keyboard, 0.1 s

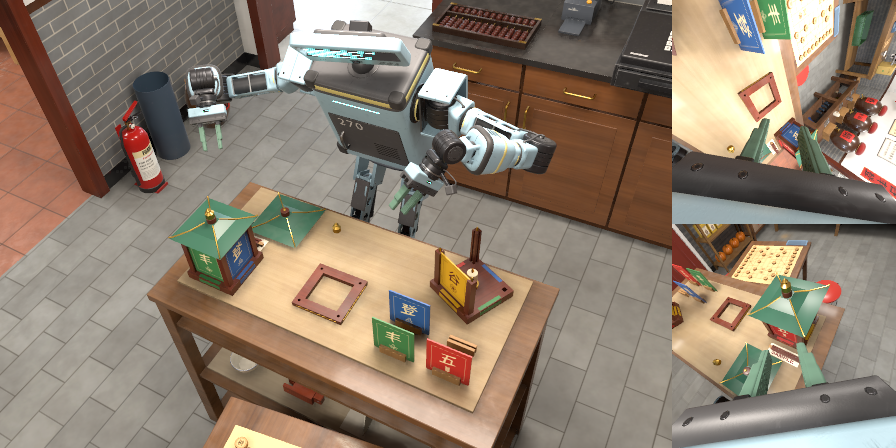R -496 1268 1589, 9 70 -71, -99 0 -12, 36. L 60 1263 1267, -64 71 -29, -64 -71 -29, 40. Base. Camera 1609, -6 72 69, 100 9 0

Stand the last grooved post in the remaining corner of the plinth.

R> a4 f12 s2 k1 q3 z6
